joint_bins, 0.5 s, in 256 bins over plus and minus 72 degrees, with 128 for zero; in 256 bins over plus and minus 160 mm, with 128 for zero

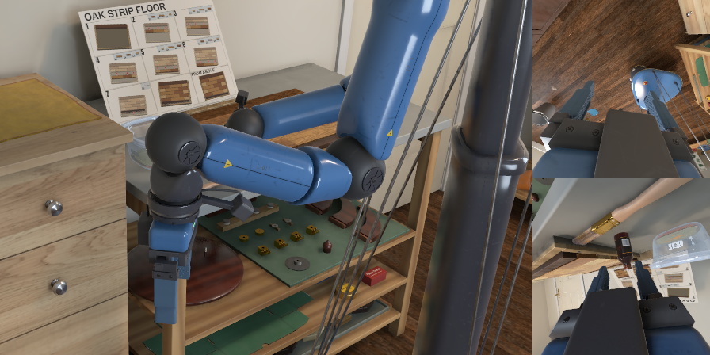R joints -18 -10 86 -56 -82 -76, 397 -305 881, 26 -78 -57, 96 29 3, 48. L joints 39 7 108 0 -115 -39, 381 457 1009, 0 0 -100, 0 -100 0, 94. Torso joints 821. Base. Camera 232 1308 1626, 4 -89 -45, -99 -7 7

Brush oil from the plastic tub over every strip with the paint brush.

138 155 107 156 88 163 131 128 128 128 128 128 128 255 128 128 128 128
